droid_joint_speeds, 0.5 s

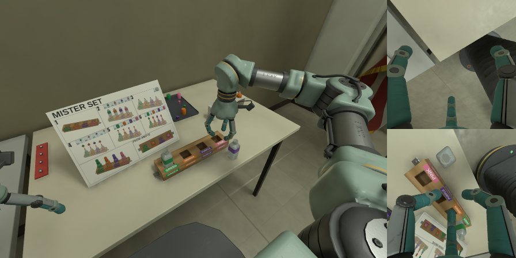R joints 94 65 -89 103 -125 115 58, 460 -389 157, 0 1 -100, -52 85 0, 43, tips 0 -30 146, 25 15 146, -26 15 146. L joints 106 47 -93 124 -112 111 -50, 398 199 210, 0 0 -100, 0 -100 0, 142, tips 0 82 147, 71 -41 147, -71 -41 147. Torso joints 297. Base. Camera 98 -45 582, 66 -40 -64, -52 -86 0

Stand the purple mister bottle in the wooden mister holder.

[-0.07, 0.19, -0.03, -0.08, 0.01, -0.11, -0.29, 0.69, 0.000, 0.000, 0.000, 0.000, 0.000, 0.000, 0.000, 0.000, 0.000, 0.00, 0.00, 0.00, 0.00, 0.00, 0.00, 0.00, 0.00, 0.000, 0.000, 0.000, 0.000, 0.000, 0.000, 0.000, 0.000, 0.000, 0.000, 0.000, 0.000, 0.000]
